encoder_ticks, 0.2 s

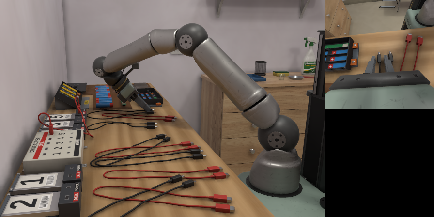R joints 32 40 -6 73 -23 103 -37, 383 -367 17, -71 0 -71, -1 100 0, 23. Torso joints 305. Camera 538 867 335, -17 -95 -25, -99 17 0
2417,2506,1976,2877,1788,3221,1628,23,305

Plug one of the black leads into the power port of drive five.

2417,2508,1976,2875,1788,3222,1628,0,305
